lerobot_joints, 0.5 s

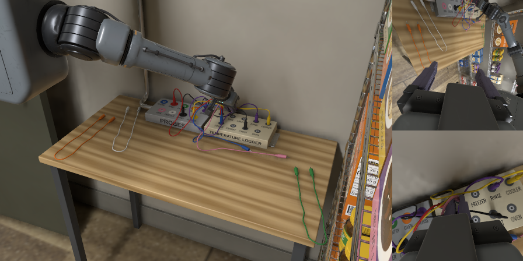R joints 49 52 -72 75 -28 -30 99, 642 -419 83, 60 -12 -79, -19 -98 0, 12. L joints 37 64 -23 136 -74 18 138, 350 145 372, 3 -73 -68, -32 -65 69, 94. Torso joints 567. Base. Camera -647 -811 844, 77 33 -54, 39 -92 0
{"right_j1.pos": 48.9, "right_j2.pos": 52.4, "right_j3.pos": -71.7, "right_j4.pos": 74.8, "right_j5.pos": -28.2, "right_j6.pos": -30.2, "right_j7.pos": 98.6, "right_grip.pos": 12, "left_j1.pos": 37.4, "left_j2.pos": 63.6, "left_j3.pos": -23.4, "left_j4.pos": 135.5, "left_j5.pos": -73.7, "left_j6.pos": 17.9, "left_j7.pos": 137.7, "left_grip.pos": 100, "t1.pos": 566.8, "forward.pos": 0.0, "left.pos": 0.0, "turn_left.pos": 0.0}

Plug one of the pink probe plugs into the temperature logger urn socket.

{"right_j1.pos": 48.3, "right_j2.pos": 51.7, "right_j3.pos": -72.0, "right_j4.pos": 73.5, "right_j5.pos": -26.9, "right_j6.pos": -29.7, "right_j7.pos": 97.9, "right_grip.pos": 0, "left_j1.pos": 37.4, "left_j2.pos": 63.6, "left_j3.pos": -23.4, "left_j4.pos": 135.6, "left_j5.pos": -73.7, "left_j6.pos": 17.9, "left_j7.pos": 137.7, "left_grip.pos": 100, "t1.pos": 566.8, "forward.pos": 0.1, "left.pos": -0.1, "turn_left.pos": 0.0}
